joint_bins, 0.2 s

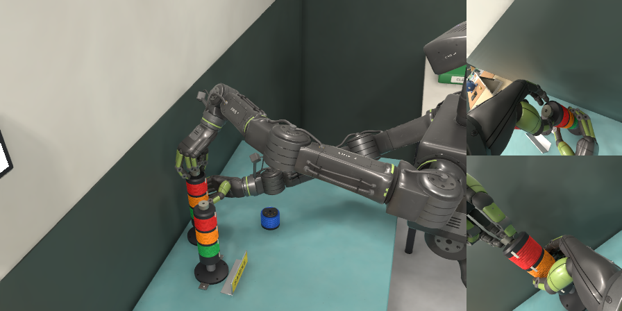R joints 58 -9 -69 47 -27 -20 162, 665 218 937, 34 92 -20, 94 -34 0, 50, tips 15 15 124, 21 78 125, 4 80 125, -12 79 122, -28 88 110. L joints 104 14 -105 49 70 -94 96, 665 221 1041, 1 0 -100, -44 -90 -1, 34, tips 15 -22 124, 24 -71 125, 6 -72 125, -10 -40 66, -22 -39 59. Torso joints 402. Base. Camera -76 1110 1798, 48 -70 -53, -85 -53 -6

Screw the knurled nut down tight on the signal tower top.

128 128 128 128 128 128 128 92 128 128 128 128 128 128 128 128 128 128 128 128 128 128 128 127 125 128 123 128 124 133 91 128 128 128 128 128 128 128 128 128 128 128 128 128 128 128 128 128 128 128
